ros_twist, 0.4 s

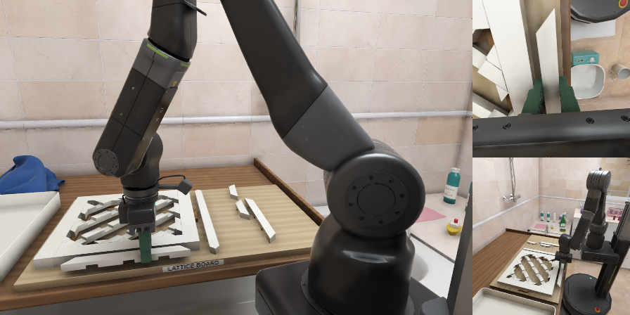R 326 309 843, 0 0 -100, -100 9 0, 21. Base. Camera -267 312 1201, 92 -31 -26, -32 -95 1

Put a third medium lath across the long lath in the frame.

twist: {linear: {x: 0.087, y: 0.057, z: 0.064}, angular: {x: 0.00, y: 0.00, z: 0.99}}
gripper: {position: 0.000}
cmd_vel: {linear: {x: 0.000, y: 0.000}, angular: {z: 0.000}}
